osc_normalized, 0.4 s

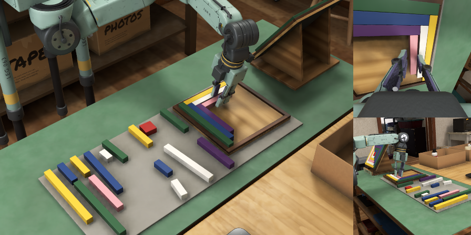R 629 274 846, -25 1 -97, -97 5 26, 24. Base. Camera 1419 -580 1769, -57 50 -66, 66 75 0

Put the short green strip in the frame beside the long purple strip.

[-0.064, 0.000, 0.000, 0.000, 0.000, 0.000, 0.60, 0.000, 0.000, 0.000]
